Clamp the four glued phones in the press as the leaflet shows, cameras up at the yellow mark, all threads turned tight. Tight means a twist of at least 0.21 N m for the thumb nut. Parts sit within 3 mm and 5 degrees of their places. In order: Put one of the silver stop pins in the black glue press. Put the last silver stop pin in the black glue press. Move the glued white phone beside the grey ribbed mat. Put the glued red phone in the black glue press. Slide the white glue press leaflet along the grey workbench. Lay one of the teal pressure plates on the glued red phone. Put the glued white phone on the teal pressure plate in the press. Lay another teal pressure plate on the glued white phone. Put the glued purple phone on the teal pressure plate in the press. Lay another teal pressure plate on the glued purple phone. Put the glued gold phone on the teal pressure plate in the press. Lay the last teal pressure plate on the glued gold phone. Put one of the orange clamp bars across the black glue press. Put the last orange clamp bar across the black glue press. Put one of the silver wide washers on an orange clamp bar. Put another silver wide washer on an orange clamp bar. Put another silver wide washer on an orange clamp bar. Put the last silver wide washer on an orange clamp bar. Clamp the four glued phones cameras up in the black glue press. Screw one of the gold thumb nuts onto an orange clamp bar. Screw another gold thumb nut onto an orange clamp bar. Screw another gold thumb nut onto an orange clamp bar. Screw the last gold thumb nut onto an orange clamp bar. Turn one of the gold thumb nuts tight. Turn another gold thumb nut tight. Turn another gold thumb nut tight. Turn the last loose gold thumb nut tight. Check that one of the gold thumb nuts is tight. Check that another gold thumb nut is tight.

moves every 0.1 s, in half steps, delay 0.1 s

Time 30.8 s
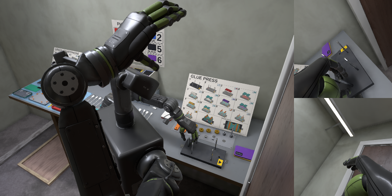C534 R506536359572539557533408522096t515488623i521606624m504606625r487607622l472604602e488601289 L547712463504600500413504548025t515473624i524433626m506432625r490460566l478461560e466670523

hold
hold
hold
L501476502t500499500i500501500m500501500
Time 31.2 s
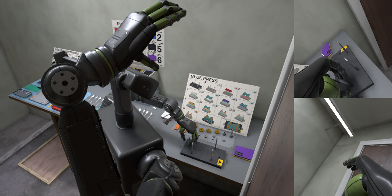C534 R506536359572539557533408522096t515488623i521606624m504606625r487607622l472604602e488601289 L547712463504600500413504548026t515474624i524432626m506432625r490460566l478461560e466670523

L503450500500500503500e514470507
L507424502501498504500
L517414504499490506500
L551436514499466506500
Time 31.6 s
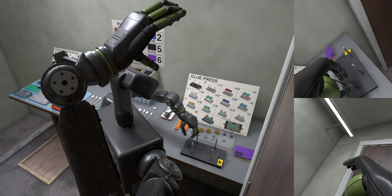C534 R506536359572539557533408522096t515488623i521606624m504606625r487607622l472604602e488601288 L548698463502600499411502546024t516473624i524433626m506433625r490460566l478461560e471663524

L590466526501440504500
L615490532500424503500
L625504534500418500500
L626512535502416499500
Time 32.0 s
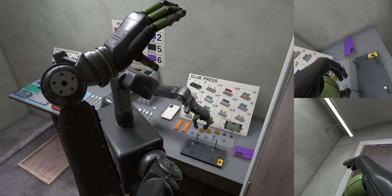C534 R507536359572539557533408522096t515488623i521606624m504606625r487607622l472604602e488601288 L570694470499600499400499496024t516473624i524433626m506433625r490460566l478461560e490662517

L623512535502416499500e604496431
L619510533502420499500e602486422
L615510532503424497500
L600510529503432497500
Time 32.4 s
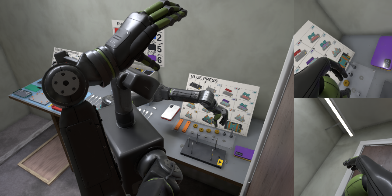C534 R507536358572539557533408522096t515488623i521606624m504606625r487607622l472604602e488601288 L596696476499600499419499441024t516473624i524433626m506433625r490460566l478461560e511660501

L581508526502442499500
L570508522502450499500
L554514518503462497500e547474419
L536520515503474497500e535474436
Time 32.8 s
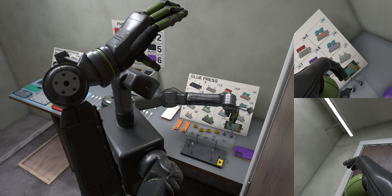C534 R507536358572540557533408522096t515488623i521606624m504606625r487607622l472604602e488601288 L612699480499600499446499416024t516473624i524433626m506433625r490460566l478461560e525655481

L517514511502486499500
L504504505
hold
hold
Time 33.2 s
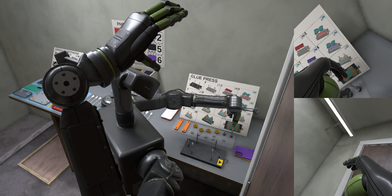C534 R507536358572539557533408522096t515488623i521606624m504606625r487607622l472604602e488601288 L614701481500600499452499412024t516473624i524433626m506433625r490460566l478461560e527654477

hold
hold
hold
L497498500
L496498501
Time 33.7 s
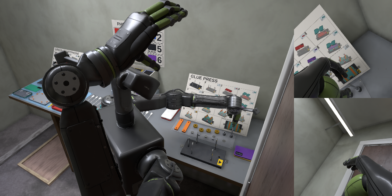C534 R507536358572540557533408522096t515488623i521606624m504606625r487607622l472604602e488601288 L614701481500600500452500412024t516473624i524433626m506433625r490460566l478461560e527654477

hold
hold
hold
L500514503e499502498
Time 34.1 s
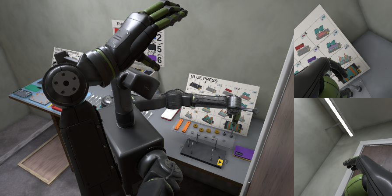C534 R507536358572540557533408522096t515488623i521606624m504606625r487607622l472604602e488601288 L614701481500600500452500413024t516473624i524433626m506433625r490460566l478461560e527654477

L500530503e502504496
L500538503e501508494
L500538500
L498536501
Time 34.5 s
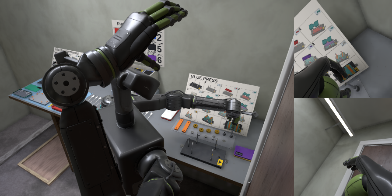C534 R507536358572540557533408522096t515488623i521606624m504606625r487607622l472604602e488601288 L614709482500600500452499412024t516473624i524433626m506433625r490460566l478461560e527656476

L498530501
L498516501
L498504501
hold
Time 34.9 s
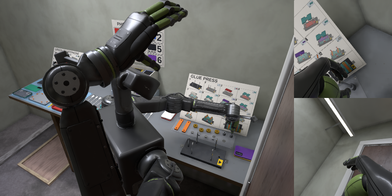C534 R507536358572540557533408522096t515488623i521606624m504606625r487607622l472604602e488601288 L614713482500600500452500413024t516473624i524433626m506433625r490460566l478461560e527658475

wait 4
L497496503
hold
hold
hold
Lt499496500i500506500m500505500
hold
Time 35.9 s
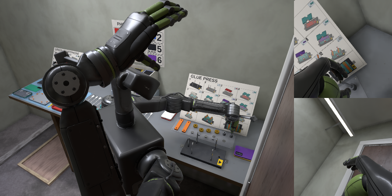C534 R507536358572540557533408522096t515488623i521606624m504606625r487607622l472604602e488601288 L614713482500600500452500412024t516473624i524434626m506433625r490460566l478461560e527658475

Lt500496500i500506500m500505500
Lt500496500i500506500m500505500
Lt500496500i500506500m500505500
Li500506500m500506500
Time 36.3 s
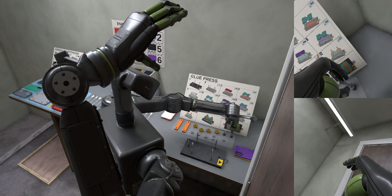C534 R507536358572540557533408522096t515488623i521606624m504606625r487607622l472604602e488601288 L614713482500600500452500412012t515467624i524441626m506440626r490460566l478461560e527658475

Lt500496500i500507499m500506499
Lt500496500m500506499
Lt500496500m500505500
Lt500499500i499500500m499500500
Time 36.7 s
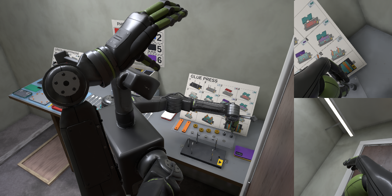C534 R507536358572540557533408522096t515488623i521606624m504606625r487607622l472604602e488601288 L614713482500600500452500412001t515464624i524449625m506447625r490460566l478461560e527658475

Lt500498499i499501500m500500499r500500499l501500498
Lt500496499i499502500m500501499r500500498
Li500503499r500500497l501500497
hold
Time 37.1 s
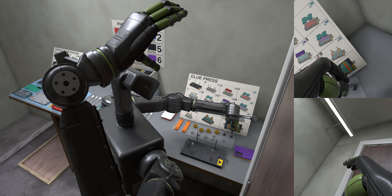C534 R507536358572540557533408522096t515488623i521606624m504606625r487607622l472604602e488601288 L614713482500600500452500412000t515463624i523448626m506447625r490460565l479461558e527658475

Lm500502499r500499498
hold
hold
L498474501
L496446498500502500500
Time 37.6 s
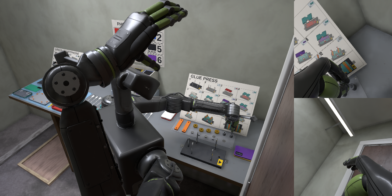C534 R507536358572540557533408522096t515488623i521606624m504606625r487607622l472604602e488601288 L614712482500600500452499412000t515463624i524449625m506447625r490459562l479461557e527657476

L488424486502516499500e491460542
L477418472500532500500
L465430459500546500500
L459452448498558501500
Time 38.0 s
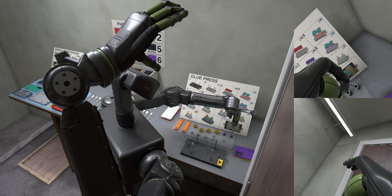C534 R507536358572540557533408522096t515488623i521606624m504606625r487607622l472604602e488601289 L611697478501600500438500421000t515463624i524449625m506447625r490459562l479461557e523650487

L457462442500564503500
L456464441500566503500
L457464439498566501500e469490541
L458464441498566501500e473486536
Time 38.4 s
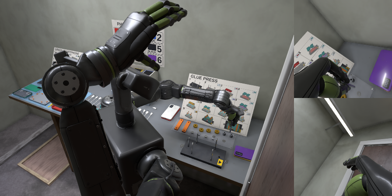C534 R507536358572540557533408522096t515488623i521606624m504606625r487607622l472604602e488601288 L602688465500600501409500458000t515463624i524449625m506447625r490459562l479461557e516649498

L458462441498566501500
L456466441498566501500
L456460441499566498500
L457466442498566501500
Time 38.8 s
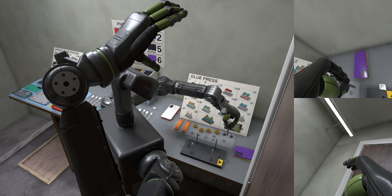C534 R507536358572539557533408522096t515488623i521606624m504606625r487607622l472604602e488601289 L593681452500600501400500505000t515463624i524449625m506447625r490459562l479461557e512647503

L459484445498562501500
L465508451498554501500
L478546471498534501500
L492576491497514500500e493542501
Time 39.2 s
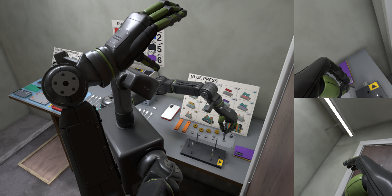C534 R507536358572539557533408522096t515488623i521606624m504606625r487607622l472604602e488601288 L585680441500600501411500546000t515463624i524449625m506447625r490459562l479461557e511651503

L498592501e488542505
L498588501e490542501
L498572501500500500500e492542496
L498550501e495528497
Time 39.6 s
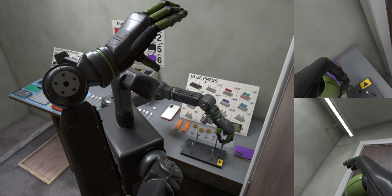C534 R507536358572539557533408522096t515488623i521606624m504606625r487607622l472604602e488601288 L585699440500600500413500549000t515463624i524449625m506447625r490459562l479461557e509660503

L498528501
hold
hold
hold
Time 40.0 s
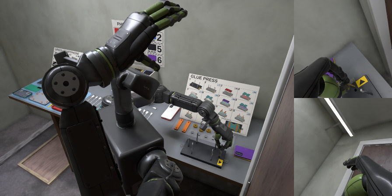C534 R507536358572539557533408522096t515488623i521606624m504606625r487607622l472604602e488601288 L585704440500600500413500549000t515463624i524449625m506447625r490459562l479461557e508662503

L500500503
L498504507
L496506508
L495506509
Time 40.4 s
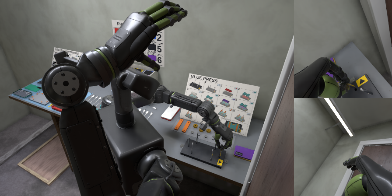C534 R507536358572539557533408522096t515488623i521606624m504606625r487607622l472604602e488601288 L585705441500600500413500549000t515463624i524449625m506447625r490459562l479461557e508662504

L496508508
L498510507
L500508503
L501506502
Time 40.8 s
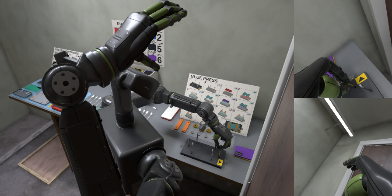C534 R507536358572539557533408522096t515488623i521606624m504606625r487607622l472604602e488601288 L585707442500600500413500549000t515463624i524449625m506447625r490459562l479461557e507663504

L500506500
L501504502
L501502502
L500502503
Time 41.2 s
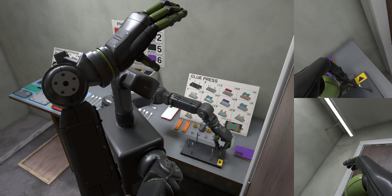C534 R507536358572539557533408522096t515488623i521606624m504606625r487607622l472604602e488601288 L585708442500600500413500549000t515463624i524449625m506447625r490459562l479461557e507664504

L500504503
L500506503
L498506501
L497506500
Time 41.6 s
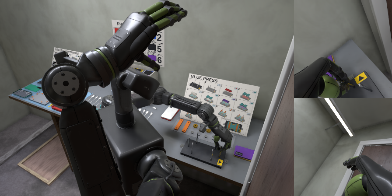C534 R507536358572539557533408522096t515488623i521606624m504606625r487607622l472604602e488601288 L585710442500600500413500549000t515463624i524449625m506447625r490459562l479461557e507665504

L497508500502500499500
L498510501
L498508501
L498504501
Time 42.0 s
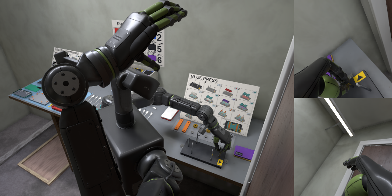C534 R507536358572539557533408522096t515488623i521606624m504606625r487607622l472604602e488601288 L585712442500600501413500549000t515463624i524449625m506447625r490459562l479461557e507666503

hold
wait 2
Lt500500499i500497501m500498500r500500501
Lt500506500i501489501m500491500r500500502l500500502
Lt500510500i500489500m500487500r500501503
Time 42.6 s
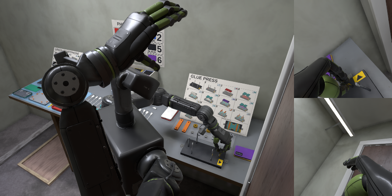C534 R507536358572539557533408522096t515488623i521606624m504606625r487607622l472604602e488601288 L585712442500600501413500549001t515463624i524448626m506446625r490459563l479461557e507666503

Lt500510500i500485500m500488500r499500502
Li499491500r500500502l500500502
Lt500503500r500500501l500500501
hold
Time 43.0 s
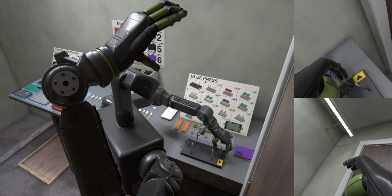C534 R507536358572539557533408522096t515488623i521606624m504606625r487607622l472604602e488601288 L585712442500600501413500549025t515473624i524433626m506433625r490459566l479461559e507666503

hold
hold
hold
hold
